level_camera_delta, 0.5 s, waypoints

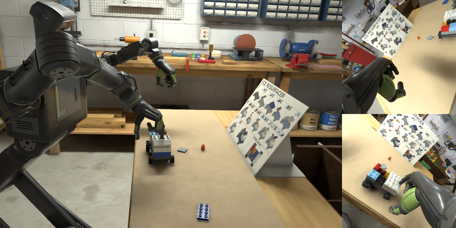R -54 442 1013, 0 100 0, 99 0 17, 49, tips 15 3 125, 15 90 126, 6 43 74, -10 40 66, -22 39 59. L -8 378 1443, 0 100 0, -88 0 48, 12, tips 17 -28 107, 17 -66 108, 7 -44 74, -10 -40 66, -22 -39 59. Base. Camera 563, 2 33 94, 100 -5 0

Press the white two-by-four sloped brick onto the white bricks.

R498517500t500500500i501500501m500500500r500500500l500500500 L498499500500500500501t500500500i500500500m500500500r500500500l500500500 B500500500
